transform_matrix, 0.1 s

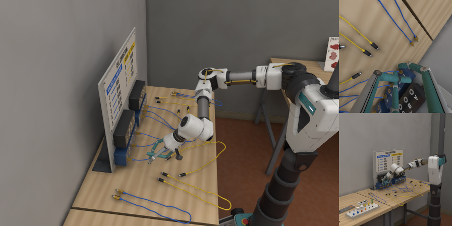R 660 -51 123, 55 -12 -83, 81 -17 56, 35, tips 0 41 169, 13 8 200, -14 7 199. Base. Camera 663 788 1052, -7 -79 -61, -100 7 3
matrix: 0.205 0.812 0.547 0.660 0.979 -0.168 -0.118 -0.051 -0.003 0.560 -0.829 0.123; gripper: 0.035; thumb: 0.000 0.041 0.169; index: 0.013 0.008 0.200; middle: -0.014 0.007 0.199
base: 0.000 0.000 0.000

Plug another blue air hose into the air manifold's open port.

matrix: 0.214 0.810 0.545 0.675 0.977 -0.176 -0.121 -0.038 -0.002 0.559 -0.829 0.113; thumb: 0.000 0.041 0.170; index: 0.013 0.008 0.199
